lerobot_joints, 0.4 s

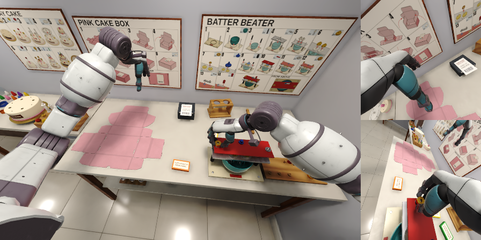R joints 40 52 -44 125 66 -68 -8, 499 -125 194, -1 -1 -100, 45 89 -1, 20, tips 21 37 153, 34 77 154, 8 77 154. L joints 53 39 -26 103 39 -92 28, 742 286 348, 0 0 -100, -100 0 0, 119, tips 21 13 152, 30 -130 154, 6 -130 154. Torso joints 568. Base. Camera 107 9 748, 68 8 -73, 12 -99 0
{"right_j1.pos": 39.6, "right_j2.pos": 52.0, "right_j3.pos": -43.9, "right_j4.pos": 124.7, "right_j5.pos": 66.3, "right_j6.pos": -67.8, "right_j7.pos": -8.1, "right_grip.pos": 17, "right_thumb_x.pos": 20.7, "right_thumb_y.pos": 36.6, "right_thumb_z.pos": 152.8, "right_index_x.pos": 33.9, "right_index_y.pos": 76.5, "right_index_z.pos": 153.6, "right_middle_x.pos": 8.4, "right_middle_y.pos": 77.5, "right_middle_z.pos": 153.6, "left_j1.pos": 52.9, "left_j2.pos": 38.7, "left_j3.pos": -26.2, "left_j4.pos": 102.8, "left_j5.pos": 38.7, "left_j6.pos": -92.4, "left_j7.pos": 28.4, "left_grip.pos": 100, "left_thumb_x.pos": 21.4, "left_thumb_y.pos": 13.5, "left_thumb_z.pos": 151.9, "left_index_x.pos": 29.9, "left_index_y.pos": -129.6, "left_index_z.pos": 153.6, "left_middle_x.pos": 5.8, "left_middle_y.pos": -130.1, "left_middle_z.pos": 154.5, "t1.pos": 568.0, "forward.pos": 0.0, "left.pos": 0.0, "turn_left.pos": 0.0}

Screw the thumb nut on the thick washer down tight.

{"right_j1.pos": 32.1, "right_j2.pos": 45.6, "right_j3.pos": -40.9, "right_j4.pos": 133.8, "right_j5.pos": 31.0, "right_j6.pos": -83.8, "right_j7.pos": 39.8, "right_grip.pos": 4, "right_thumb_x.pos": 22.9, "right_thumb_y.pos": 53.6, "right_thumb_z.pos": 148.0, "right_index_x.pos": 32.7, "right_index_y.pos": 70.6, "right_index_z.pos": 151.8, "right_middle_x.pos": 8.2, "right_middle_y.pos": 70.3, "right_middle_z.pos": 150.9, "left_j1.pos": 52.9, "left_j2.pos": 38.7, "left_j3.pos": -26.3, "left_j4.pos": 102.5, "left_j5.pos": 38.6, "left_j6.pos": -92.3, "left_j7.pos": 28.3, "left_grip.pos": 100, "left_thumb_x.pos": 21.3, "left_thumb_y.pos": 13.5, "left_thumb_z.pos": 151.9, "left_index_x.pos": 30.0, "left_index_y.pos": -129.5, "left_index_z.pos": 153.6, "left_middle_x.pos": 5.8, "left_middle_y.pos": -130.1, "left_middle_z.pos": 154.5, "t1.pos": 568.5, "forward.pos": 0.0, "left.pos": 0.0, "turn_left.pos": 0.0}
